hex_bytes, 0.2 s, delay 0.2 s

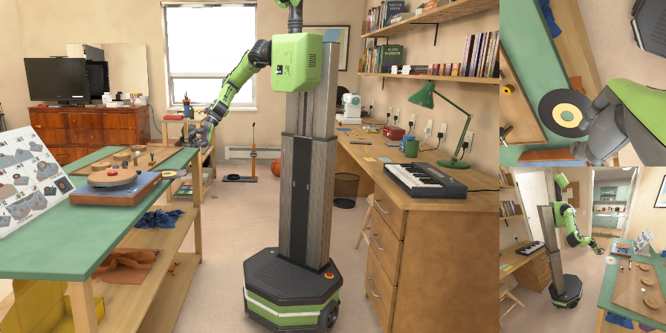R -290 333 1619, -82 22 -53, 19 98 11, 10, tips 15 29 124, 15 65 125, 7 43 74, -10 40 66. Base. Camera 475, 0 27 96, 100 0 0

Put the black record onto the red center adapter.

80D7FA7D7800800800E4B800800800800800800800800800800800800804800807
